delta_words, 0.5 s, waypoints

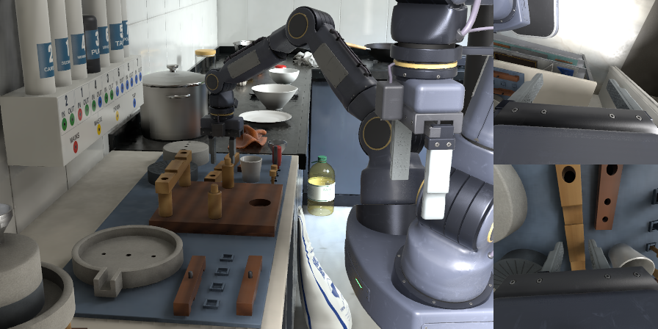R -69 515 1677, 0 100 0, 97 0 -24, 42. L 181 228 641, 0 100 0, 4 0 -100, 110. Base. Camera 565, 0 30 95, 100 0 0

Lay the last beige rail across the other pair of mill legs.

R down 20 near 1 tipaway 0 close 40 L right 0 tipaway 0 B500500500
